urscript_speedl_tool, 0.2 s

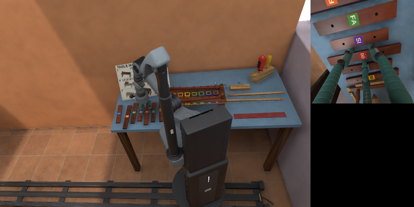R -269 1313 1143, -1 100 0, -44 0 90, 55. Base. Camera 1329, -11 73 68, 99 15 0

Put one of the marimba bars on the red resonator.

speedl(in_tool([0.004, -0.002, 0.000, 0.00, 0.00, 0.00]), a=5)
rq_move(226)
set_base([0.000, 0.000, 0.00])
